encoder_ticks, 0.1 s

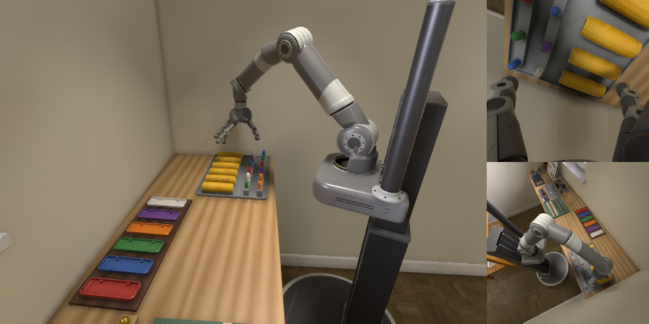R joints 4 37 -22 90 -5 60 -85, 633 -229 157, 4 -9 -100, 76 65 -3, 152, tips 0 -91 176, 30 125 157, 0 89 178, -30 125 157. Torso joints 809. Base. Camera 16 959 660, 41 -80 -43, -89 -45 1
2098,2470,1800,3074,1997,2733,1078,152,0,-91,176,30,125,157,0,89,178,-30,125,157,809,0,0,2048

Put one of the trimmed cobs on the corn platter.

2077,2564,1762,2968,2039,2748,1197,152,0,-90,176,30,125,157,0,89,178,-30,125,157,810,0,0,2048
